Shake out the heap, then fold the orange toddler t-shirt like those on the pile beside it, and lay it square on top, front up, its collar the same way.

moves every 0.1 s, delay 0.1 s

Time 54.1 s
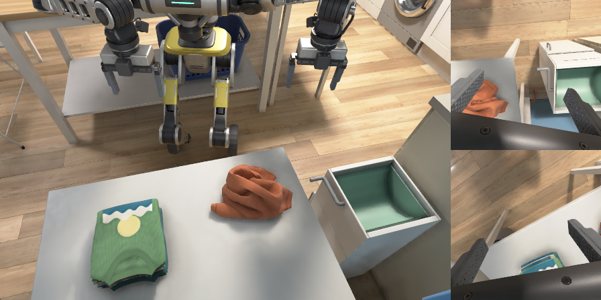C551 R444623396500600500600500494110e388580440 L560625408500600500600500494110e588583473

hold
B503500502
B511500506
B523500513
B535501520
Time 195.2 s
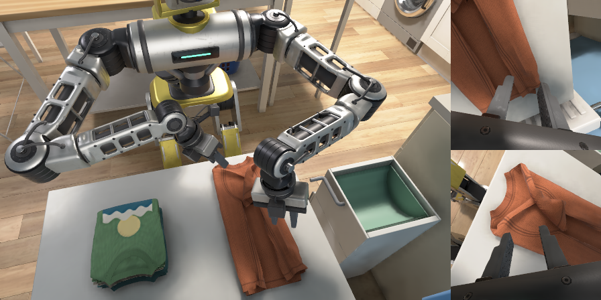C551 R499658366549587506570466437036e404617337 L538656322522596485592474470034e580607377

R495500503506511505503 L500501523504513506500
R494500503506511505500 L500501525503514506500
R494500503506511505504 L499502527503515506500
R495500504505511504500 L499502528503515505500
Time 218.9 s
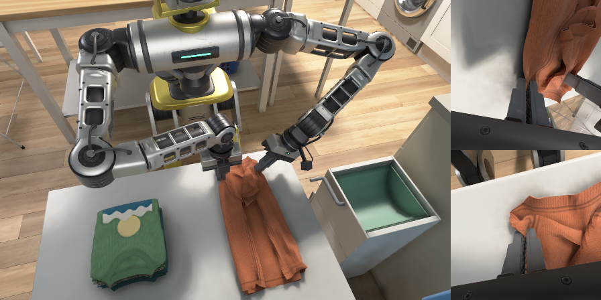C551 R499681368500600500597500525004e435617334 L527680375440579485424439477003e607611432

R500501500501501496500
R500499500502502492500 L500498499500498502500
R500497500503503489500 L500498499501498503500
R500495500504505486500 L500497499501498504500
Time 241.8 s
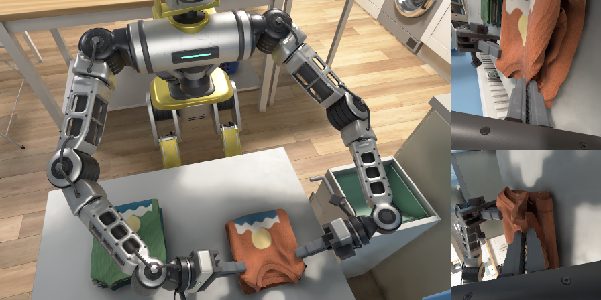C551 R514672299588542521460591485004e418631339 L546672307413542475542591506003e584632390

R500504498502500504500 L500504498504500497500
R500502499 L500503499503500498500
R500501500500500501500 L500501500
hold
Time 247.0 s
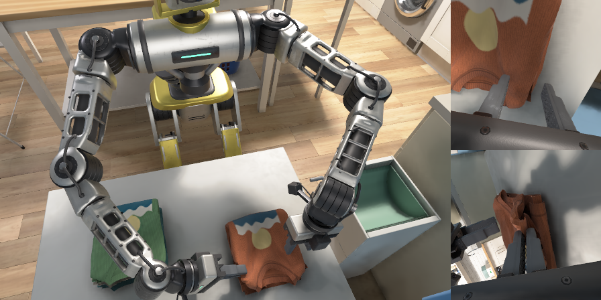C551 R514674298586547522455588488004e420629338 L547671311488599490596514524045e585609381

L500510501
L500510500
L500510500
L500509500
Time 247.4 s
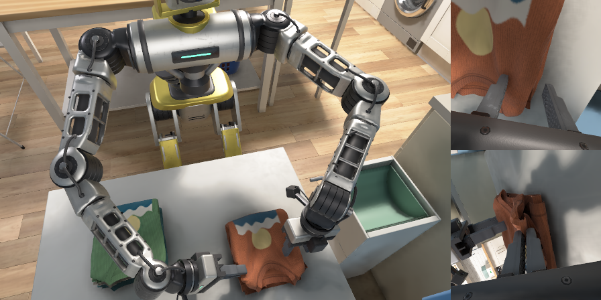C551 R514674298586547522455588488004e420629338 L547676311488599490596514524048e584611381

L500508500
L499508499
L499507500
L500505500
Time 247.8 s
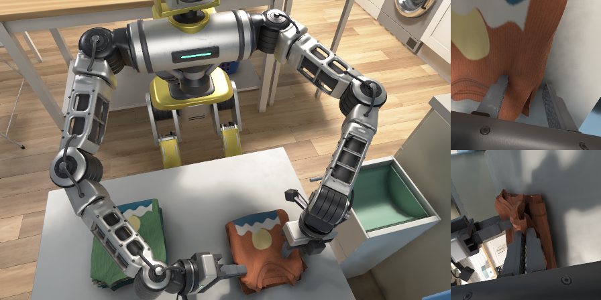C551 R514674298586547522455588488004e420629338 L547679311488599490596514524048e584613381

hold
hold
hold
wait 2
L499501500500500500495
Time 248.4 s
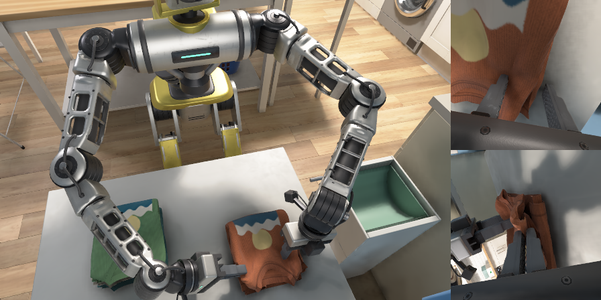C551 R514674298586547522455588488004e420629338 L547680311488599490596514524048e584613381

L497501500500500500489
L497502499
L497502499500500499492
L496501500
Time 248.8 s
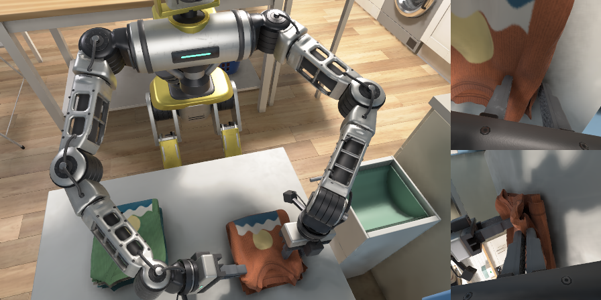C551 R514674298586547522455588488004e420629338 L546680310488599489596515524029e583613380

L497502500501500500495
L497502500501500500500
L497502500500500500494
L496502500
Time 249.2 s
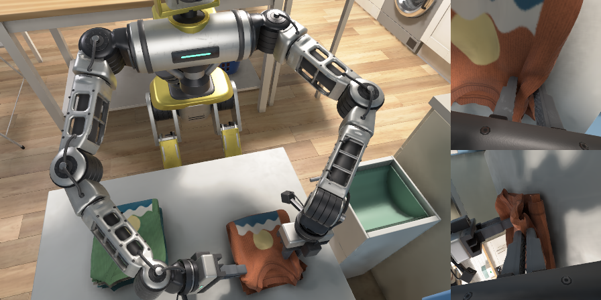C551 R514674298586547522455588488004e420629338 L544680310488599490596514524019e583613380

L496502499500500500493
L496502499
L497503500501500499496
L497503500
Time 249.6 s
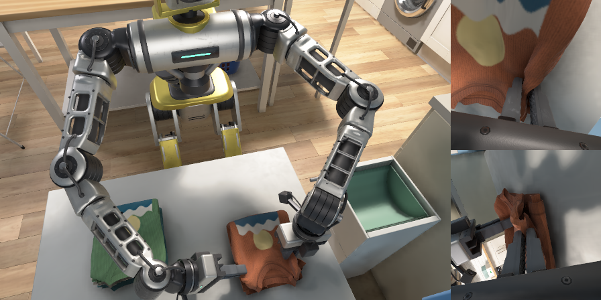C551 R514674298586547522455588488004e420629338 L543680310488599489596514524009e582613379

L496503500500500500500
hold
L499503500
L500503500501500500496
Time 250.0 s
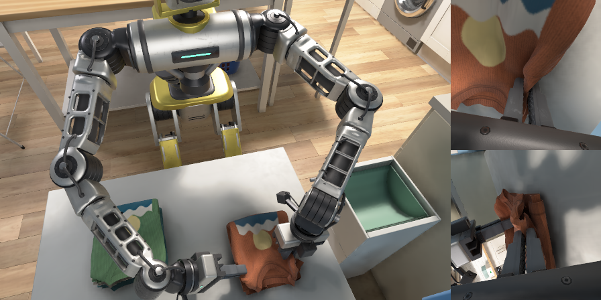C551 R514674298586547522455588488004e420629338 L542680310488599489596514524009e581613379

hold
L499503501500500500500
hold
hold
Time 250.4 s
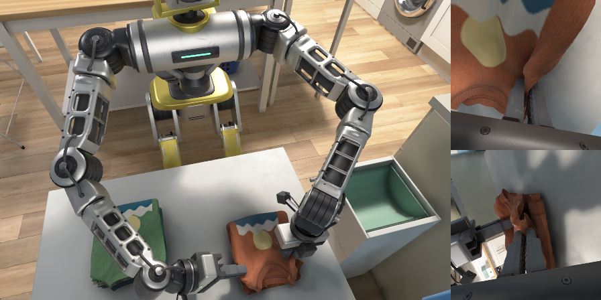C551 R514674298586547522455588488004e420629338 L542680310488599489596514524007e581613378

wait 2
R501500500500500500503 L500503500500500502500
R501499500500500500511 L500503500500500504500
R502498500 L500503501499500506500
R502497500500500500505 L499502501499500507500
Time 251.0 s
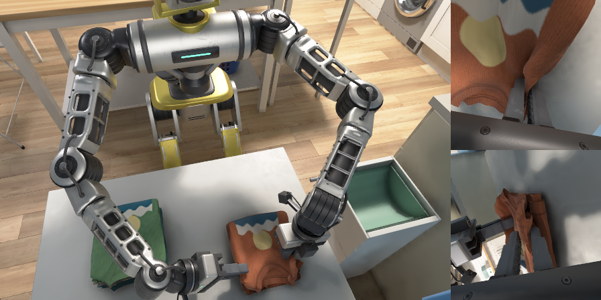C551 R515673299586547522455588488015e420629338 L542680310485598489596517524007e582614379

R502496501 L499502500499501508500
R501496500 L499502500499501509500
R498496499 L500501500498500511500e508504509
R496496499 L500501500498500512500
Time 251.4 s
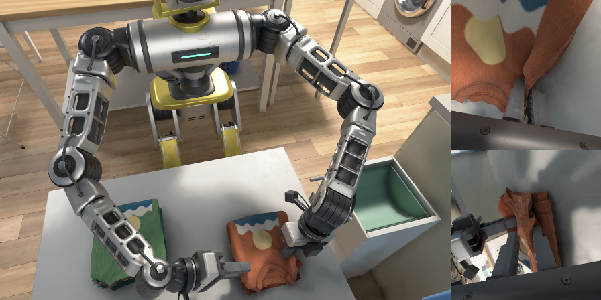C551 R515672299586547522455588488020e420628338 L542680310473595487593529522006e584616382

R493495499 L500501500498500512500
R491495498 L499500500497501512500
R490495497 L500499500497501512500
R490494498 L500499500498500513500
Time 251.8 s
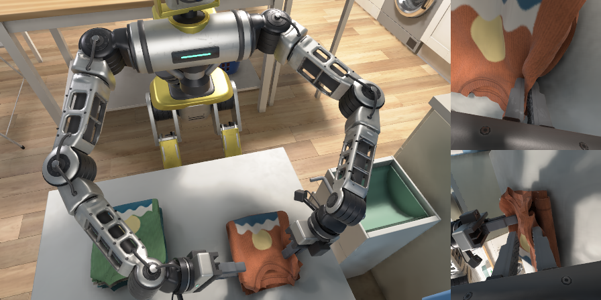C551 R512670298586547522455588488020e417627338 L542679310457589483587546520006e587618386

R492494498 L500499500498500513500
R494495498 L500498500497501513500
R498495500500500501500 L500498500497501512500
R499495501499500503505 L500498500498500511500
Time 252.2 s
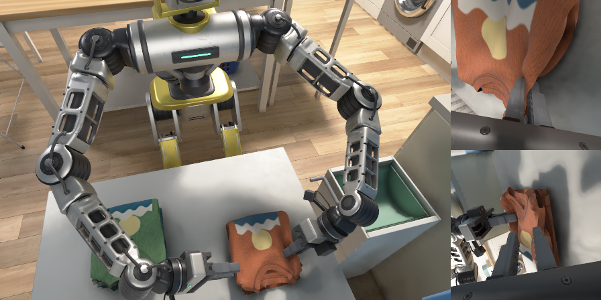C551 R509667297586547522455588488020e414626337 L542679310441579481577562518006e588623390

R500496501498501506500 L501498500498500511500
R500497502497501508505 L501498500498500510500
R500497503496501510500e496479494 L500498501498500509500
R500498503495501512505 L500498500498500508500
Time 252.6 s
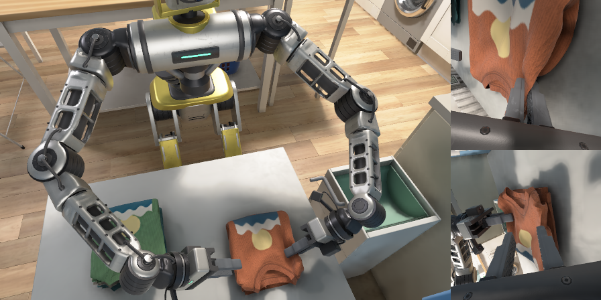C551 R509665298581555519446583486030e413622336 L542678310430568478567573516006e588627392

R500498503494502514500 L501499500499500506500
R500498504494502514504 L500499500499501505500
R500498504494501514500
R500499503494501514503
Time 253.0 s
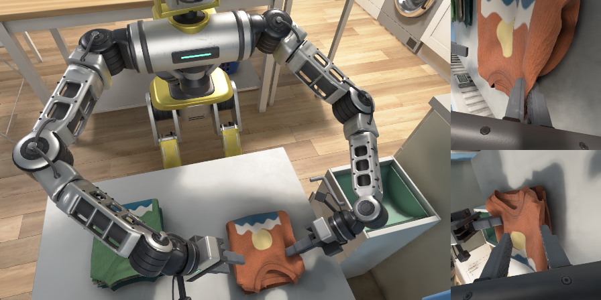C551 R509665299569572511431570480039e413612334 L542677310425562478560579514006e588629393

R500500503494501514500
R501501503495501513500
R501502502495501512500
R502503502495501512503
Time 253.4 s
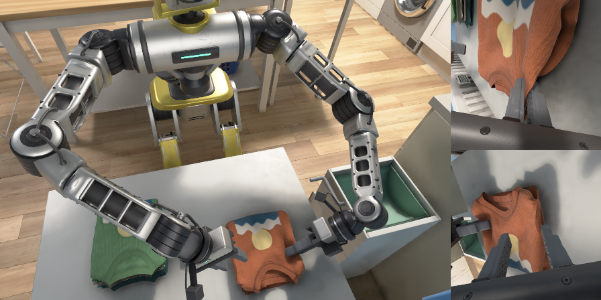C551 R509665301553584504418553476042e417602332 L542677310425562478560579513006e588629393

R502504502494502513500
R503504502494502514500
R503505502495501514500
R504505501495501513500
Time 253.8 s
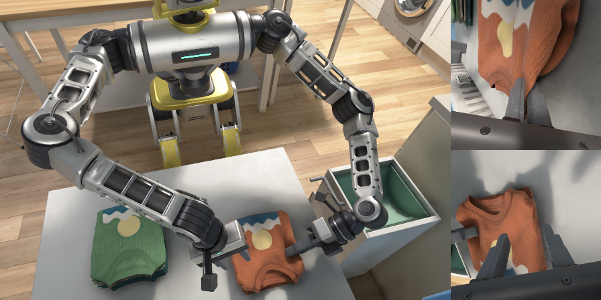C551 R510666301536593495409534475045e425595332 L542677310425562478560578514006e588629393

R503504501495501512500
R503503501496501510503
R502503502497501507500
R502502501498501504500
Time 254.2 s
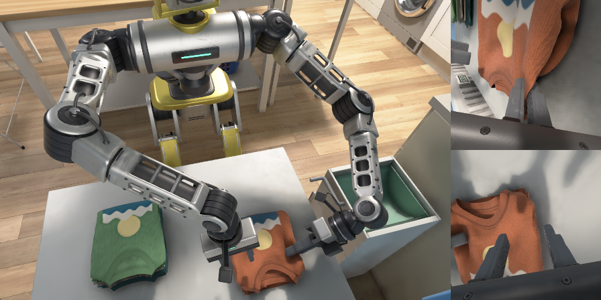C551 R511668302521597488405517474048e435591333 L542677310425562478560578513006e588629393

R500501500499500502500
hold
hold
hold
hold
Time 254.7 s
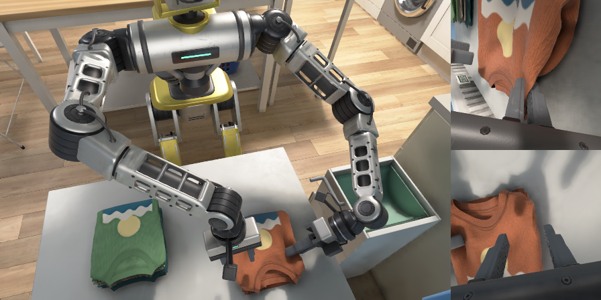C551 R511669302518597487404514474048e438591333 L542677310425562478560578514006e588629393

hold
R501502500
R501504500
R501506501
R501508501
R501509500
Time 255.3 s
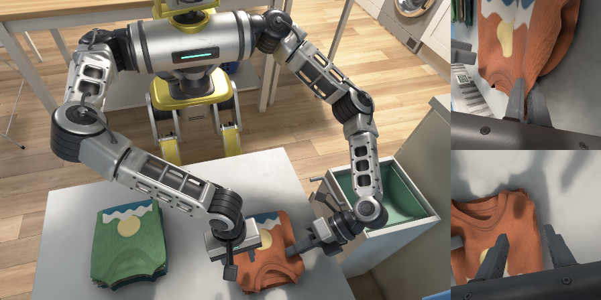C551 R512670302518597487404514474048e438592333 L542677310425562478560578514006e588629393

R501510500
R501510500
R501510500
R501510500
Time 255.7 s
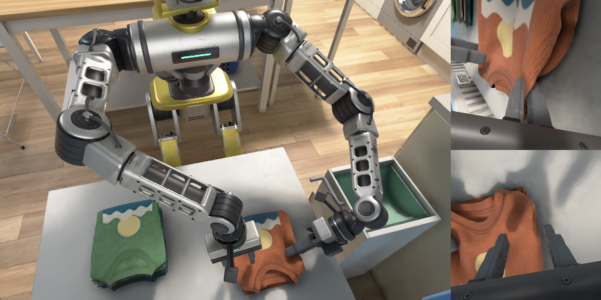C551 R512674302518597487404514474048e439594333 L542677310425562478560578514006e588629393

R501510501500500500497
R501509500500500500497
R501508500
R501507500
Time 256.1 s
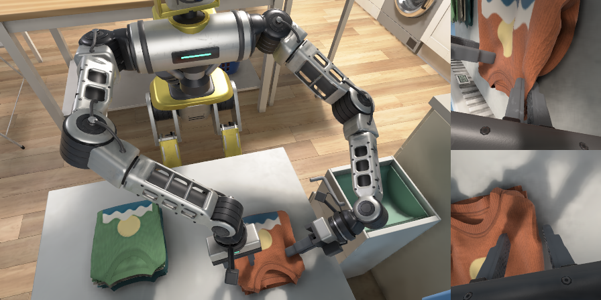C551 R512678302518598487404514474045e440597333 L542677310425562478560578514006e588629393

R500505500500500500497
R501503500
R501501500500500500492
R502501501
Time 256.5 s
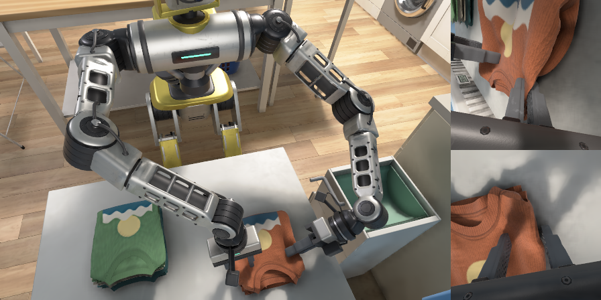C551 R513680302518597487404514474042e441598333 L542677310425562478560578513006e588629393

R502501501500500501495
R503501501
R503501501500500500493
R504501501500500500500
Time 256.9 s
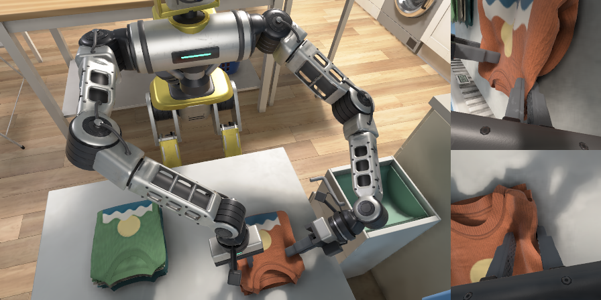C551 R514680303518598487404514474029e442598333 L542677310425562478560578513006e588629393

R503502501500500500494
R504501502
R503502501500500500493
R504502501
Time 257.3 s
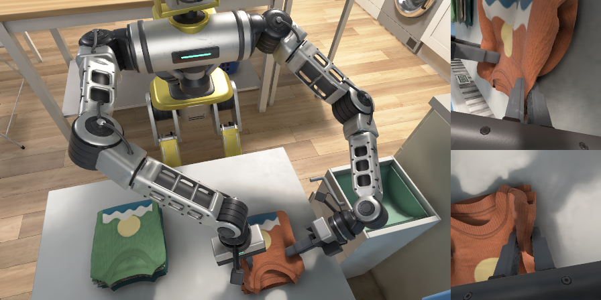C551 R515680303518597487404515474017e443598334 L542677310425562478560578513006e588629393

R503502501500500501497
R503502502
R503502502
hold
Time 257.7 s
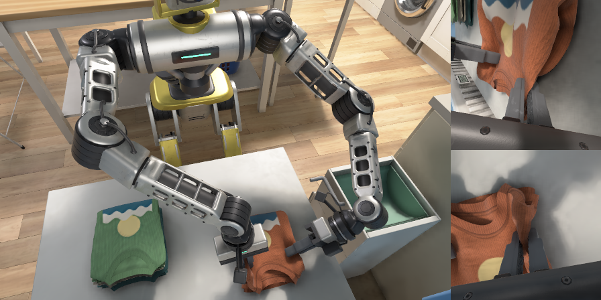C551 R516680303518598487404514474008e444598334 L542677310425562478560578513006e588629393

hold
hold
hold
hold
R501503501
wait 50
R501502501501500498500
R501502501501500496500
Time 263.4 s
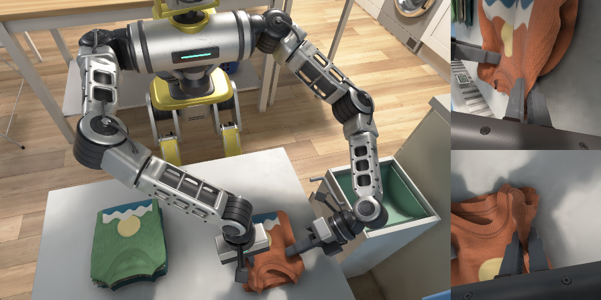C551 R517680303518598487404514474008e445599334 L542677310425562478560578513006e588629393

R500502501502500493500 L500500500500499501500
R500501501503500491500
R501500501503501488500 L500499500500499501500
R501499501504501486500
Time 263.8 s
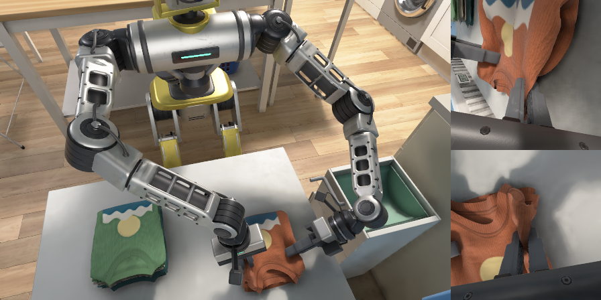C551 R517679303526596489406523475008e440600333 L542677310425561477560579514006e588630393

R501498500504500484500 L500499500499499501500
R500497500504500482500 L500499500
R500496500504500482500 L500498500500499502500
R500495500505500482500 L500498500500499502500
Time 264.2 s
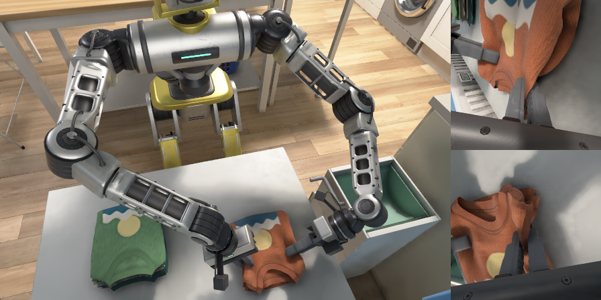C551 R517679304547588494413545477008e429604332 L542677310424561476559579514006e588630394

R500495500505500483500 L500499500499499502500
R500495500504500484500 L500498500
R500495500503499486500 L500498500499499501500
R500494500502499487500 L500497500499499502500
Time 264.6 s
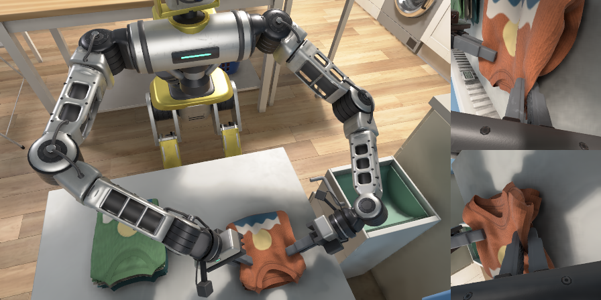C551 R517676304567574500427566481008e418613333 L542676310423559474557581514006e589630395

R499494499501500488500 L500497500498500502500
R500493500501500489500 L500495500497500503500
R500492500500499490500 L500493501497500504500
R500490501500499490500 L500491501496500505500
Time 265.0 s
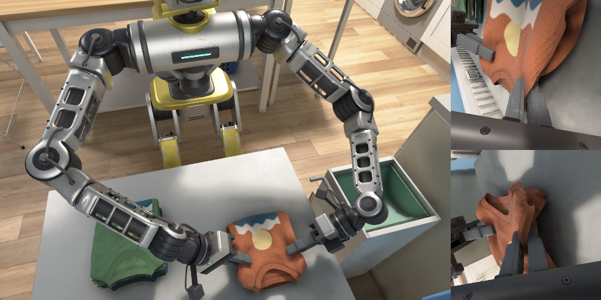C551 R517674303579561502440578483008e412621336 L542674310422556472555583512006e589631396

R499489501500499489500 L500490501495500505500e504499505
R499489501499499489500 L500488501495501506500
R499489501499500490500 L500487501495501506500
R500488501499500491500 L500488501495501507500
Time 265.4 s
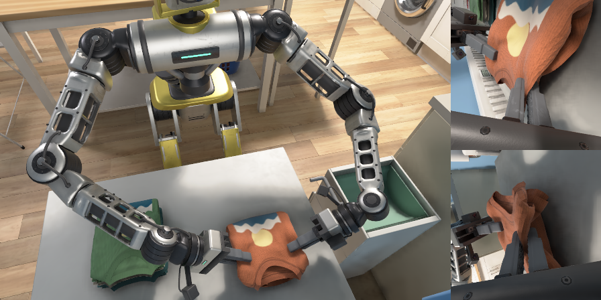C551 R517669304588548503453586481008e408627339 L542670310418548469549587506006e591631398

R500488501498499491500 L500488501495501506500
R500489501498499492500 L501489501495500506500
R499491501499500493500 L500490501496500505500
R499492500499500494500 L500492501496500504500
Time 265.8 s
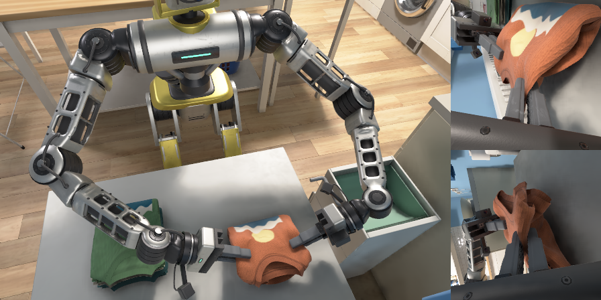C551 R517664304593537503465591479008e406632342 L542665311414538467541591499006e591632400

R499495500499500496500 L500493500497501503500
R500497501499500498500 L500496500498501502500
hold
R500499500 L500500500500500501500
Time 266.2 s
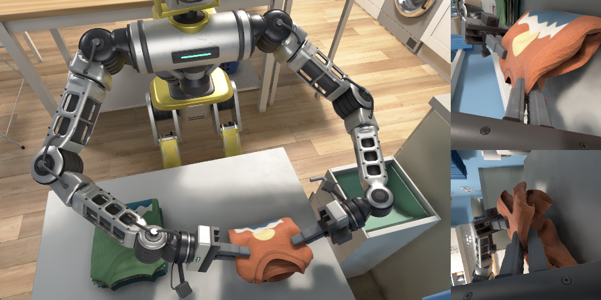C551 R516662304595531502470593478008e405634344 L542662311412533466537593495006e591633401

hold
hold
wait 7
R500498500 L500497501
R500496500 L499495501
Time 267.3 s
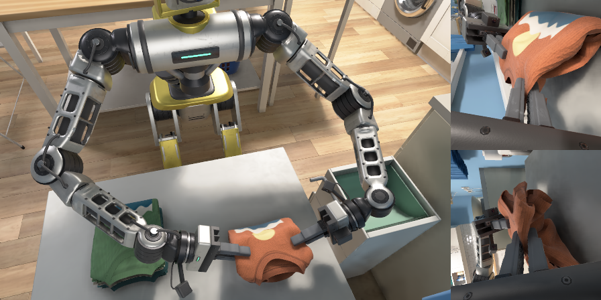C551 R516662304595531502470593478008e405634344 L542662311412533466537593495006e591633401

R498492500 L499492500
R497489501501500499500 L498489500500500501500
R497485501 L497485501
R497483501501500499500 L497483501500500501500
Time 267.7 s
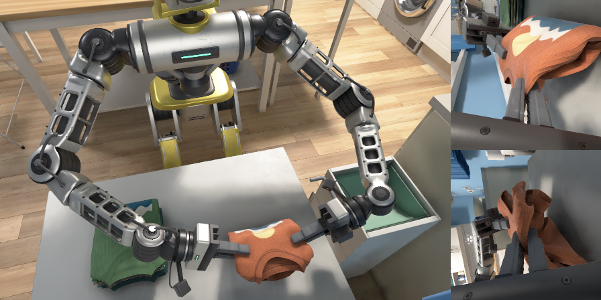C551 R516659305595530502471593478008e404633343 L542659311412533466536593495006e592632401

R496482500501500499500 L496481501501500502500
R495481501 L495481501
R495481501501500499500 L495481501
R495481502 L495481501500500501500
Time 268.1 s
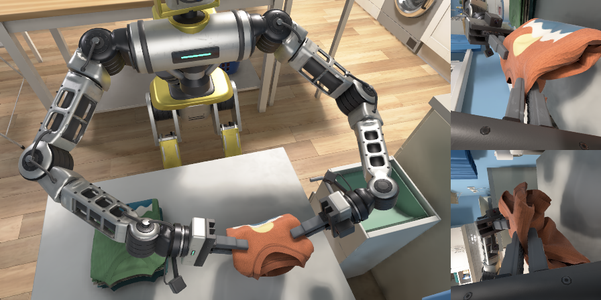C551 R514651305596529503472594480008e401629342 L540651311411531466535594496006e593630402

R494482501501499499500 L494482501501500502500
R493483501 L493484502e503493499
R493486502501500500500 L493486502e503493499
R492489502501500500500 L492488502500501501500e502495499
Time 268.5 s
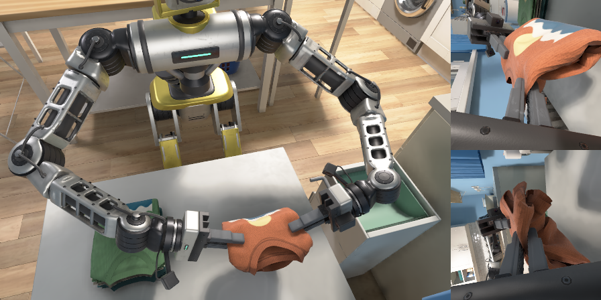C551 R511643305596528503473594480008e398625342 L538644312411530466533594497006e595627402

R489491501501500500500 L490491502
R487492502 L487493502501500501500
R483493503501500500500 L483493502
R478494503 L479493502
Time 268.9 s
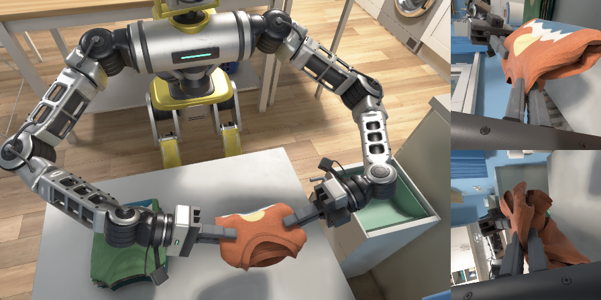C551 R507639306596529503472594482008e393623343 L533640313410530467532595498006e595626402

R474495502 L474494503
R473495503 L472495503501500500500
R471495503 L471495503
R471496503501500500500 L470496504
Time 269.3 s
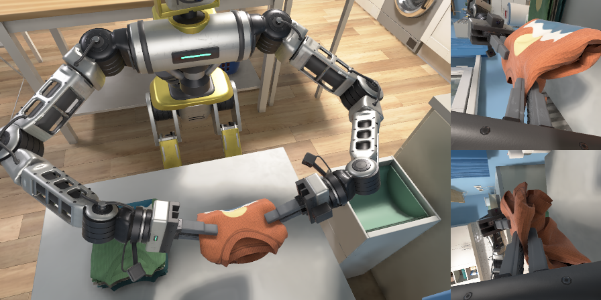C551 R497637307596529504472594482008e385621347 L523637313411530467532595499006e594626400

R471497503 L471497504
R472498503 L472498503e495498491
R472500504 L473499503e495497491
R473500503 L473500503
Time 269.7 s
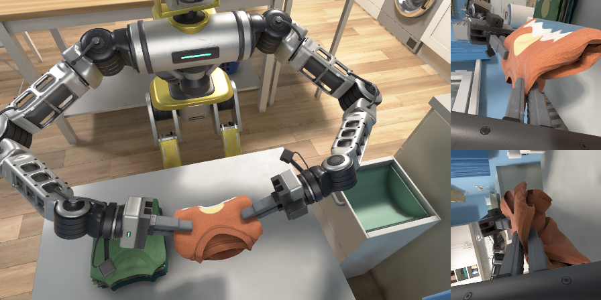C551 R484636308596529504472595483008e377619353 L510636315411530467532595499006e592626397

R472500503 L472500504
R471500503 L471500503
R470500504 L470500504
R470500504 L470500504
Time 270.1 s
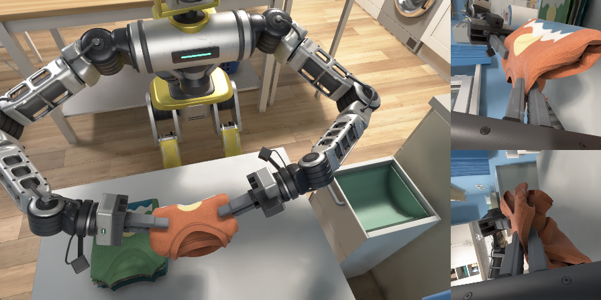C551 R472636309596529504472595483008e370617360 L498636316411530467532595499006e589625392

R470501504 L470500504
R471501503 L471500504
R472500503 L472500503e490494486
R473500503 L473500503e489492485
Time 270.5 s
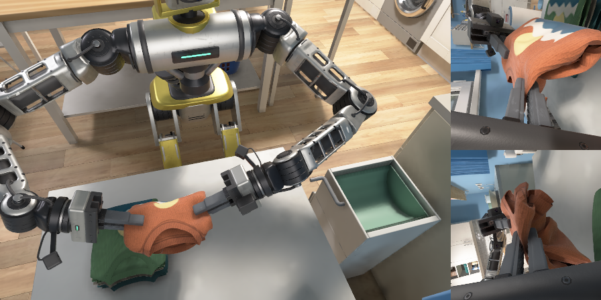C551 R459636311596529504472595483008e364614367 L485636317411530467532595499006e585625387

R474501502 L474500503e489492486
R476501502 L476500503
R479500502 L480501502
R482500502 L482501502
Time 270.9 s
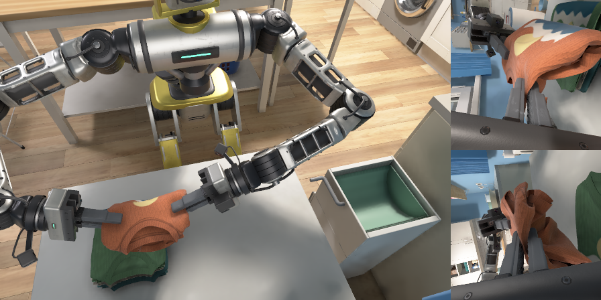C551 R448636312596529504472595483008e360611372 L474636318411530467532595499006e580621380

R484501501 L484501501
R486502501 L486501501
R486502501 L486501501
R486502500 L486502501
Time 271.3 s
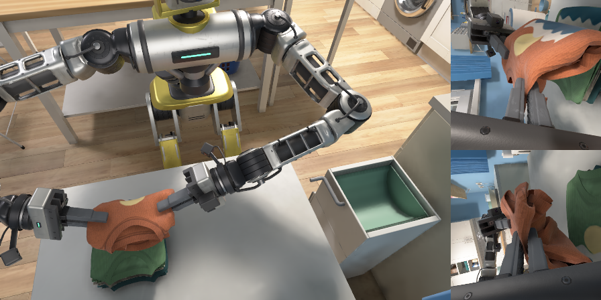C551 R441636312596529504472595483008e358608375 L467637319411530467532595499006e576619376

R487503500 L487502501
R488503500 L488503500
R489503501 L489504500
R490503501 L490503500e493495494
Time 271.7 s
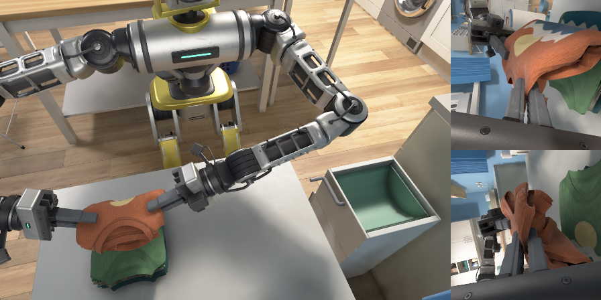C551 R435637312596529504472595483008e358607376 L461638319411530467533595499006e573618373

R491503501 L492503501
R493503500 L493502500
R495502500 L495502501
R497501500 L497501500
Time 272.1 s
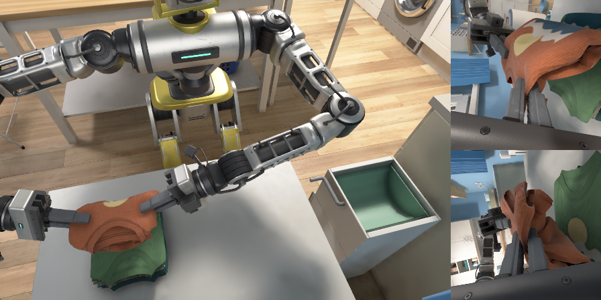C551 R431639312596529504472595483008e357607377 L458639319411530467532595499006e570617371

hold
hold
hold
R500500500
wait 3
R500501501 L500501502
